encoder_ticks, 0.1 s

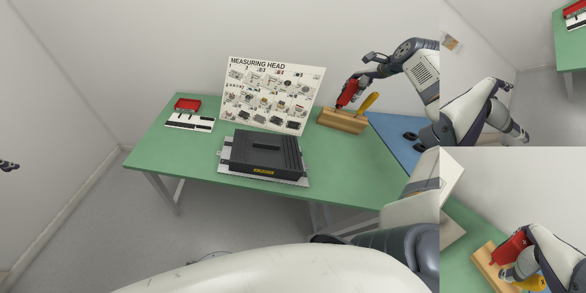R joints 93 69 -80 41 86 -62 -7, 587 -724 168, 2 2 -100, 93 -38 1, 72, tips 17 3 125, 23 90 126, 6 90 125, -10 40 64, -22 40 57. L joints 128 105 -104 129 75 -83 35, 395 455 188, 0 1 -100, -98 -20 0, 96, tips 15 12 123, 23 -106 124, 7 -106 126, -10 -41 66, -22 -39 59. Torso joints 621. Base. Head -13 49. Camera 126 -18 509, 64 -15 -76, -23 -97 0
3109,2829,1136,2514,3030,1342,1974,72,17,3,125,23,90,126,6,90,125,-10,40,64,-22,40,57,3501,3243,861,3511,2898,1101,2441,96,15,12,123,23,-106,124,7,-106,126,-10,-41,66,-22,-39,59,621,0,0,2048,1899,2606

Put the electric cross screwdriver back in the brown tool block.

3110,2829,1136,2514,3030,1342,1974,72,15,3,124,24,90,126,6,90,126,-10,40,66,-21,40,59,3501,3243,861,3511,2898,1101,2441,96,15,12,123,23,-106,124,7,-106,126,-10,-41,66,-21,-39,59,621,0,0,2048,1900,2606
